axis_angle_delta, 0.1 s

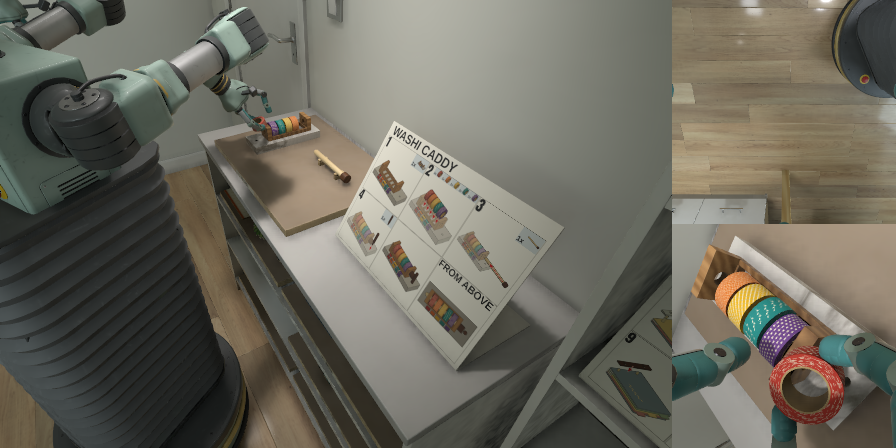R 626 -40 117, 56 -31 -77, -67 37 -64, 51, tips 0 -33 146, 30 17 147, -29 17 146. L 287 447 316, 0 0 -100, 0 -100 0, 142, tips 0 82 147, 71 -41 147, -71 -41 147. Base. Camera -273 -816 650, 67 38 -63, 49 -87 0

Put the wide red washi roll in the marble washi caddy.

right position: 0.0 0.1 -1.4; rotation: 0.18 -0.76 0.63 0.1; gripper: 3.6; thumb: 0.0 0.0 0.0; index: -1.1 -0.2 -0.3; middle: 0.9 -0.1 -0.2
left position: 0.0 0.0 0.0; rotation: 0.68 0.74 -0.04 0.1
base: 0.0 0.0 0.0
